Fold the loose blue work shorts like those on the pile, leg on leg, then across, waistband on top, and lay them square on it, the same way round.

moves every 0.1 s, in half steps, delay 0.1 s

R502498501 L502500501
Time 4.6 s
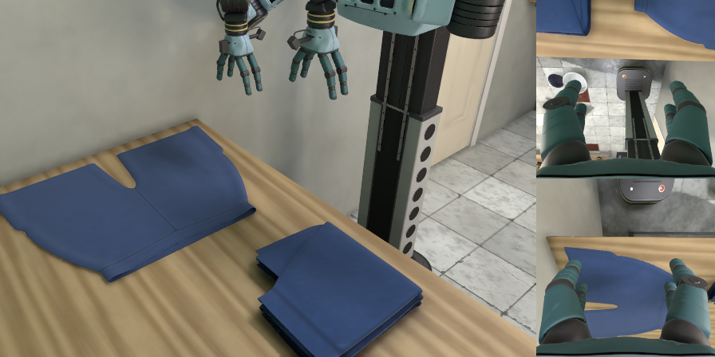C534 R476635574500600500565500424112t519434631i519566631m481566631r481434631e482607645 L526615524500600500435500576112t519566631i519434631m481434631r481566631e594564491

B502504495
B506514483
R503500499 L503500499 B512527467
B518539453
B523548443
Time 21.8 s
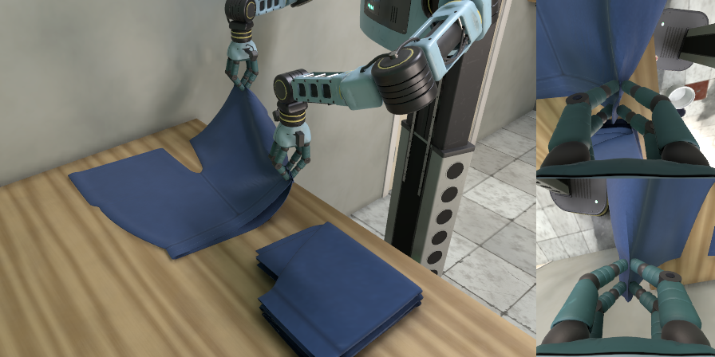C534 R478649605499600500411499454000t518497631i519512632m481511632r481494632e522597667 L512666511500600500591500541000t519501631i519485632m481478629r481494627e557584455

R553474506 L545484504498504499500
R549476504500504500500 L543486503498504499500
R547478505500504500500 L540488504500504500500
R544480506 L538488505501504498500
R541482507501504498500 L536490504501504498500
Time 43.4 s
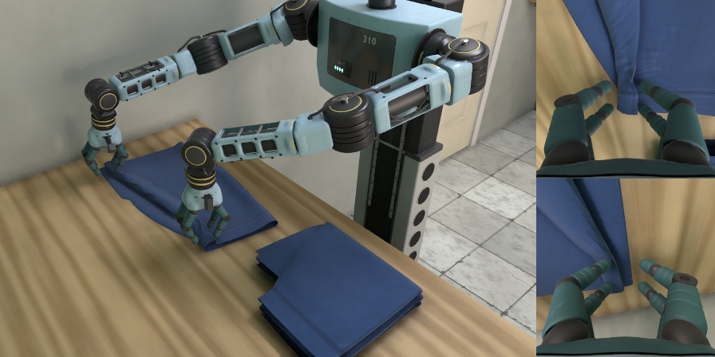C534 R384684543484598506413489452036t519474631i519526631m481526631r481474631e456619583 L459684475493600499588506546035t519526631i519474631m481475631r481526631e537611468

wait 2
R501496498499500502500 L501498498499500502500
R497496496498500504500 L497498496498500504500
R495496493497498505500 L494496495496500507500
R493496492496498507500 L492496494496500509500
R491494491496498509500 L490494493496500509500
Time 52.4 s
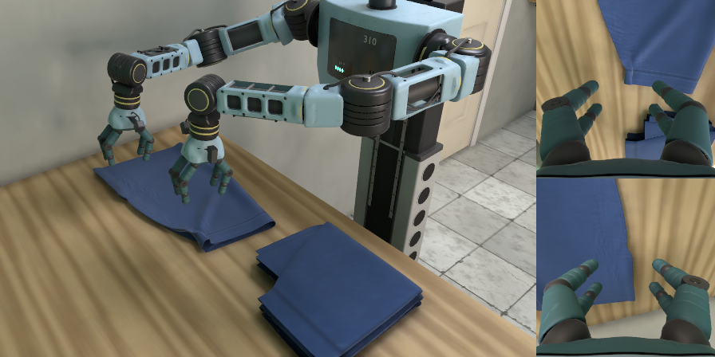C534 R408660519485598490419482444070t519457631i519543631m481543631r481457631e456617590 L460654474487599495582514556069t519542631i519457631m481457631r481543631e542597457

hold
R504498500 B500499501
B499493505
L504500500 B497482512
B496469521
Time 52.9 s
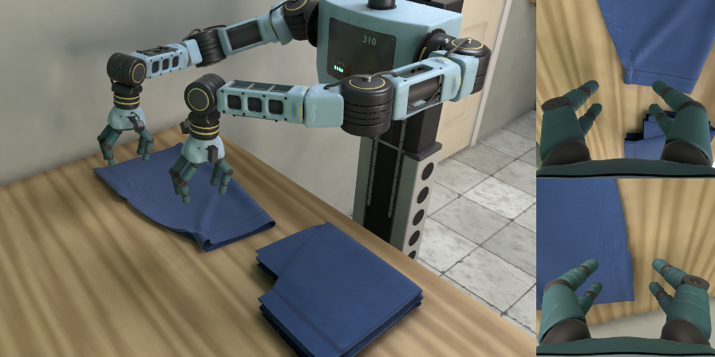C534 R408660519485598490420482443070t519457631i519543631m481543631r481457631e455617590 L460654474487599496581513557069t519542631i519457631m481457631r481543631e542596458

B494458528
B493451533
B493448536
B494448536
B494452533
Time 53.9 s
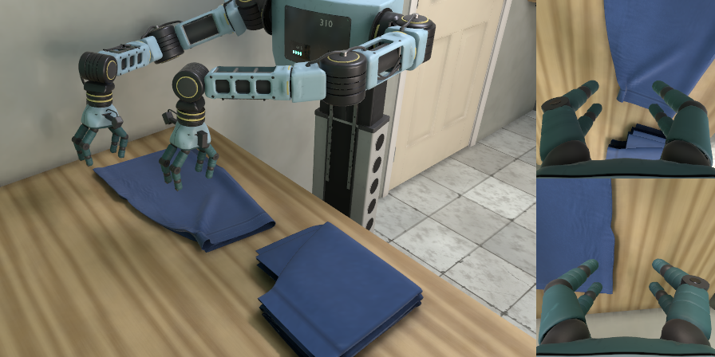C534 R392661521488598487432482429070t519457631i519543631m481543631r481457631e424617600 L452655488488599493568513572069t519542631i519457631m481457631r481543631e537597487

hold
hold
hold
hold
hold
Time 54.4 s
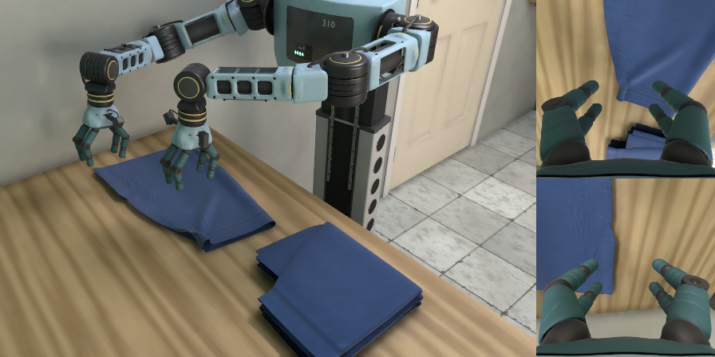C534 R392661521488598487432482429070t519457631i519543631m481543631r481457631e425617600 L453655487488599493569513572069t519542631i519457631m481457631r481543631e536596487

hold
L505498498
hold
hold
R506502501500494500500t500497500i500504500m500504500r500497500 L504504515500494500500t500504500i500497500m500497500r500503500
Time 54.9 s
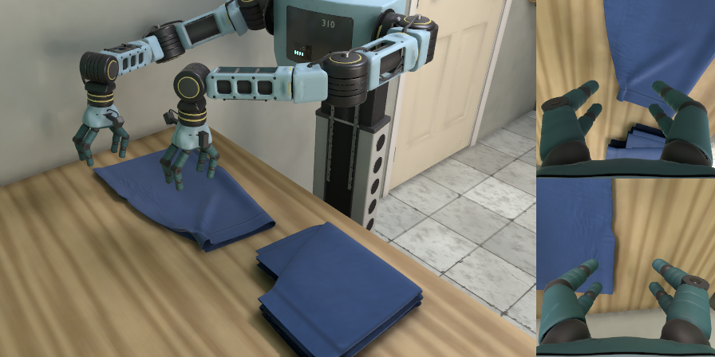C534 R393660521488598487432482429070t519457631i519543631m481543631r481457631e424617600 L453654487488599493568513572069t519542631i519457631m481457631r481543631e536596487

R512504499502486501500t500490500i500510500m500510500r500490500 L508510529502488501500t500511500i500490500m500490500r500510500
R514506498503480499500m500510500 L510516543503480499500
R517508497504476500500i500507500 L510520552503476499500
R519510498504474500500 L509522558503474499500
R520512496504470500500 L510524563503472499500
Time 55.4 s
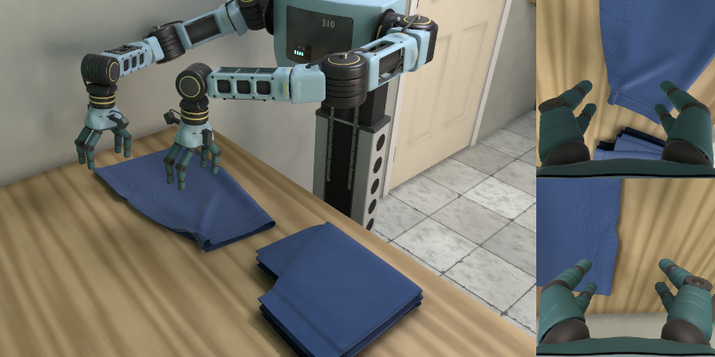C534 R394662520489599487440483422089t519447631i519552631m481552631r481448631e425617600 L454657494489599493560512579089t519553631i519448631m481448631r481552631e536597488

R521512497504468500500 L512526566503468499500
R522512495504466500500 L513526569505466498500
R524514496504464500500 L512526571505464498500
R524514496504462500500 L511526572505464498500
R526516497507460499500 L511528574505462498500
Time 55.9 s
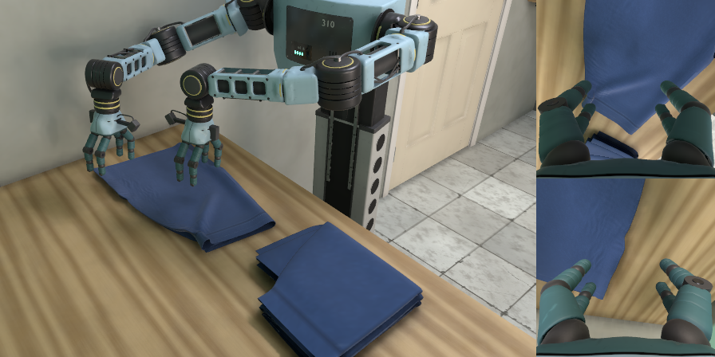C534 R398665520492599488460486410090t519447631i519553631m481553631r481448631e425618599 L455663507492599493541510591090t519553631i519447631m481448631r481552631e534600490

R526516497507458499500 L511528572505460498500
R527516495507458499500 L511528572504460500500
R527516495504458500500 L513528569503460499500
R527516495504458500500 L511526568505460498500
R527516495506458501500 L510524565505460498500
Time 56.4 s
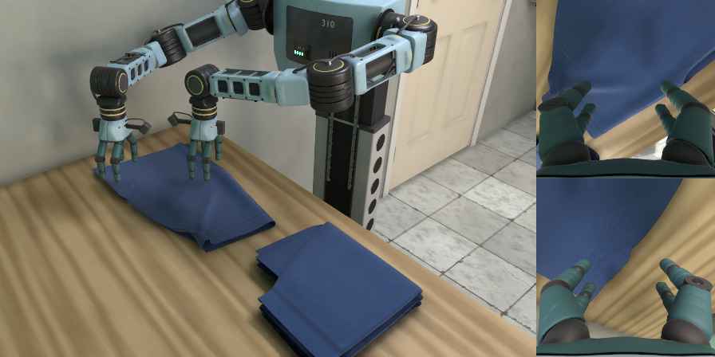C534 R403668519495599491487490401090t519447631i519553631m481553631r481447631e426619598 L457669521495600494515507599090t519553631i519447631m481448631r481552631e530603494

R527516495507458499500 L510522563505458498500
R526516493507458499500 L509522558505460498500
R525516494505460498500 L509520554504460500500
R527516495504460500500 L509518549504462500500
R527516495504462500500 L509516545503462499500
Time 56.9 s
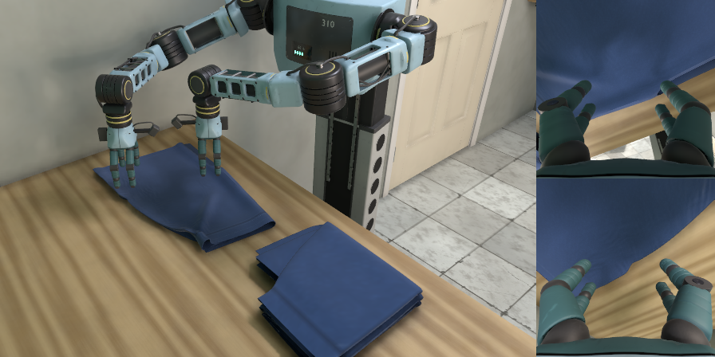C534 R408672518498600494516495401090t519447631i519553631m481553631r481447631e426620595 L458673533497600496487503599090t519553631i519447631m481448631r481552631e527606499

R524514496506462501500 L508514539504464497500
R522514495506464501500 L507512535504466497500
R521512497504466500500 L507512528505468498500
R520512496504470500500 L506508523504470500500
R520510496504472500500 L506506519503472499500
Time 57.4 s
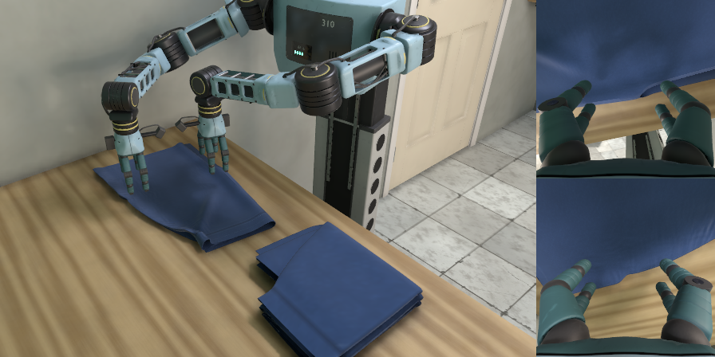C534 R412675517499600497540498409090t519447631i519553631m481553631r481447631e427621593 L459676541500600498463501593090t519553631i519447631m481448631r481552631e525609503

R517510497504474500500 L506504516503474499500
R514508498503478499500 L504504511503478499500
R512504499
hold
R504500500500496500500
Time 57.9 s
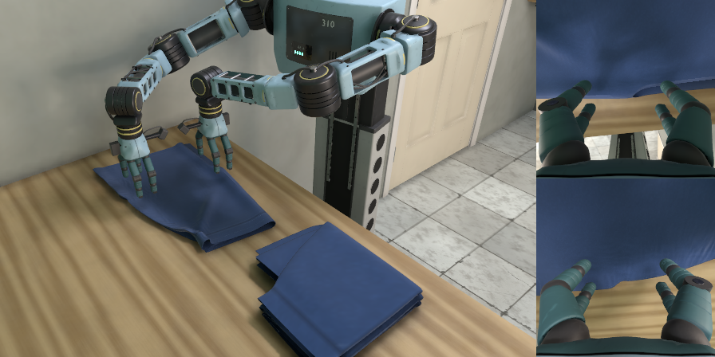C534 R414677516500600500554500416090t519447631i519553631m481553631r481447631e428621592 L460677543500600500449500586090t519553631i519447631m481448631r481552631e525610504

R504498500
hold
hold
R502504501 L504504500
R502510501 L504508500
R502516501 L504516502
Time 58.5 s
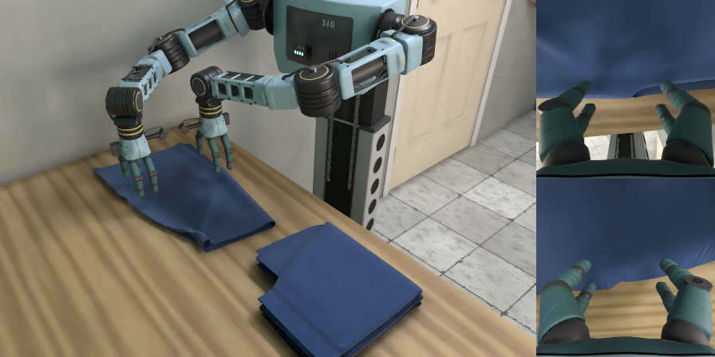C534 R414677516500600500555500416090t519447631i519553631m481553631r481447631e428621592 L460677543500600500449500586090t519553631i519447631m481448631r481552631e525610504

R504520502 L502520501
R504522502 L502522501
R504524500 L503524499
R503526499 L504526500
R502526501e503502495 L504528500
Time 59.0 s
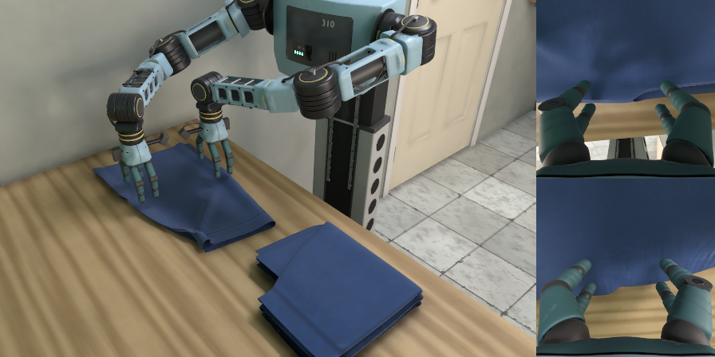C534 R414682516500600500555500416090t519447631i519553631m481553631r481447631e429623592 L460681543500600500449500586090t519553631i519447631m481448631r481552631e525612505

R502526501 L502526501
R502524501 L502524501
R504520502 L502522501
R504516502 L504518502
R504510502
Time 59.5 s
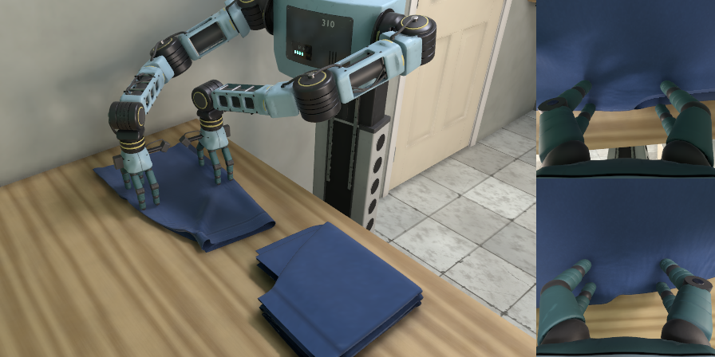C534 R414687516500600500555500416090t519447631i519553631m481553631r481447631e429624591 L460687543500600500449500586090t519553631i519447631m481447631r481552631e525615506

L504506500
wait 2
Rr500499500 Lm500503501
L502502501
Lt499499500i500499500m500504501
hold
Rt500506500i500494500m500494500r500505500 Lt500493500i500506500m500508500r500494500
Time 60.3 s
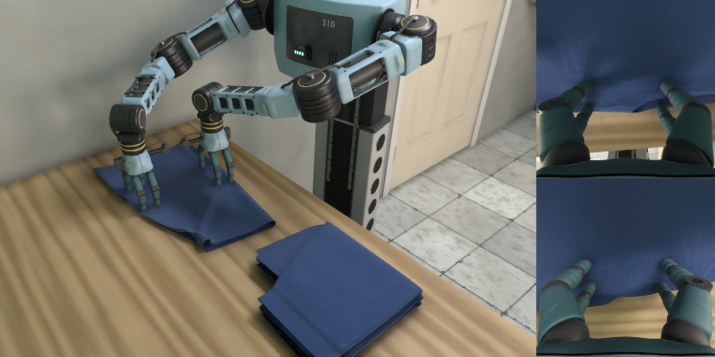C534 R414688516500600500555500416090t519447631i519553631m481553631r481447631e430624591 L460688543501600500449501586090t519553631i519447631m481445631r481552631e525615507

R502504501t500512500i500488500m500488500r500512500 L503504499t500487500i500512500m500514500r500488500
Rt500513500i500488500m500488500 L503506499t500487500i500512500r500488500
R503504499t500513500i500488500m500488500r500512500 Lt500487500i500513500m500514501r500488500
Rt500512500i500488500m500488500r500512500 Lt500489500i500512500m500514501r500489500
Rt500507500i500489500m500490500r500510500 Lt500494501i500506501m500513501r500495500
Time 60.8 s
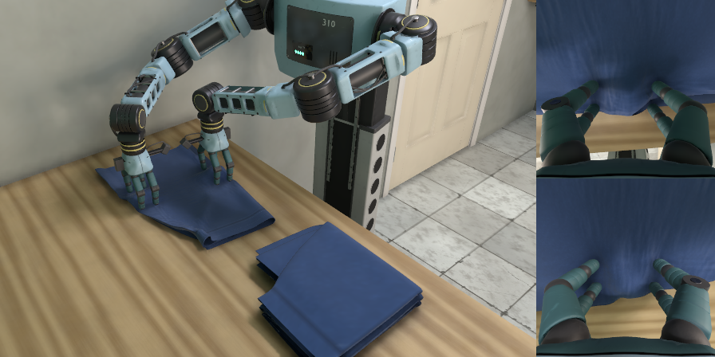C534 R414688516500600500555500416067t519459631i519543631m481541631r481457631e430624591 L460688543500600500449500586066t518540631i519458631m481455631r481539631e525615507

Rt500521497i500468494m500470494r500531494 L502504501500498500500t500495500i500505500r500495500
R502506501t500533490i500452481m500454481r500548482 Lt500496500i500505500m500505500
Rt500533488i500454479m500456479r500546479 L502506501m500505500
Rt500522492i500472487m500473487r500527487
Rt500509499i500491499m500486496r500514496 Lm500505500
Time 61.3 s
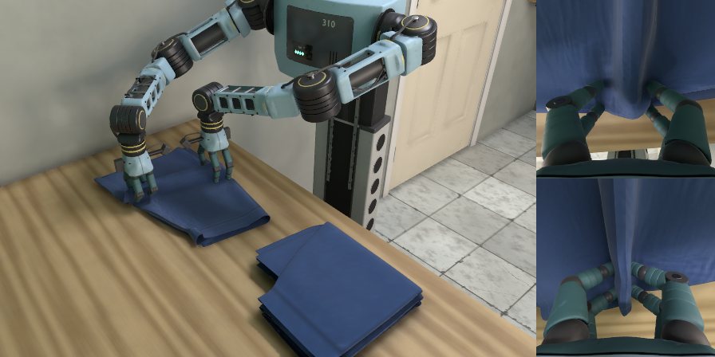C534 R415689516500600500555500416004t519487625i519507623m481510625r481489625e430625591 L460688543500600499449501586054t518535631i519464631m481461631r481534631e524615507

Rt500503502i500499503m500495501r500505501
Rt500502502i500502503m500498501r500502501
Rt500501501i500503503m500499501r500501501 Lt500495500i500508500m500508500r500492499
Rt500500501i500504502m500501501r500500501 Lt500483497i500525494m500526495r500475493
Rt500500501i500504502m500501501r500499501 Lt500474493i500538487m500539488r500463486
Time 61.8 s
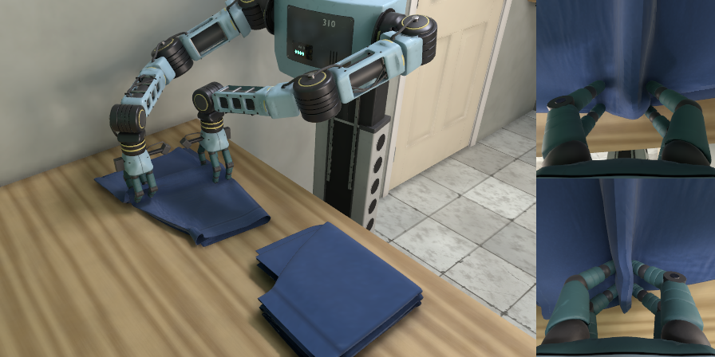C534 R415688516500600500555500416007t519487629i519509627m481511628r481487628e430624591 L460688543500600499449501586050t518533631i519467631m481464631r481530631e525615507

Rt500499501i500504502m500502501r500498501 Lt500480494i500529490m500530491r500473490
Ri500504502m500503501r500498501 Lt500490498i500512497m500513496r500489497
Rt500498501i500504502m500503501r500497501 Lt500497501i500501502m500502501r500499502
Ri500504502m500502501 Lt500499502i500498503m500498502r500502503
Rm500502501r500497501 Lt500500502i500497502m500497502r500503503
Rt500498501 Lt500501502i500497502m500496502r500503503
Ri500504501m500502501 Li500497502m500496502r500503502
Rr500497501 Li500497502r500503502
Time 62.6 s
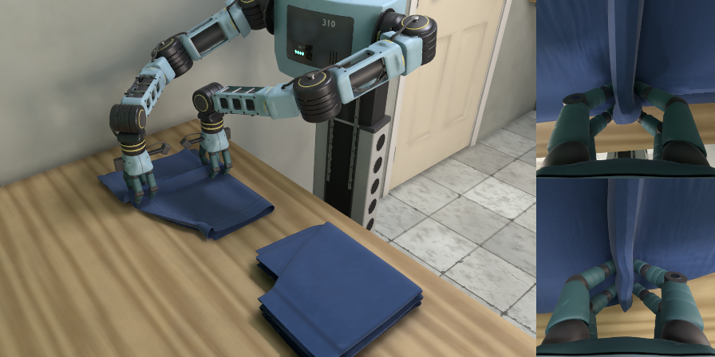C534 R415688516500600500555500416012t519486630i519513629m481514630r481485629e430624591 L460688543500600500449500586012t519515629i519487628m481485628r481511629e525615507

Lm500497502
Lt500502501
Li500497502r500502501
Lm500497501
hold
hold
hold
hold
hold
hold
hold
Lm500497501
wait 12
R502500501
R502494501
R502488501r500498501
R502486501i500502501
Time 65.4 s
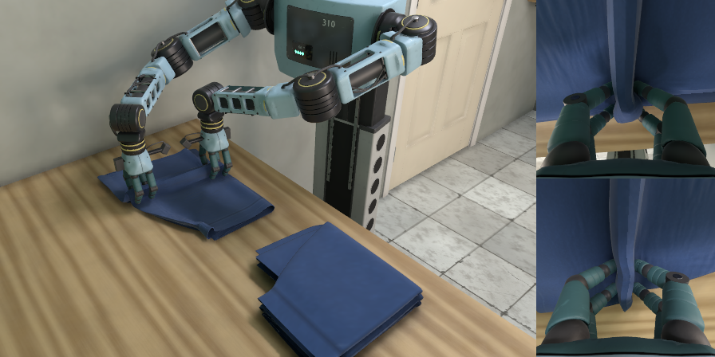C534 R414688516500600500555500416015t519485630i519516630m481515630r481484630e430624591 L460688544500600500449500586014t519515630i519486630m481483630r481514630e525615507

R503488499
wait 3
R502498501
hold
Ri500510501m500510501
Ri500515501m500515501
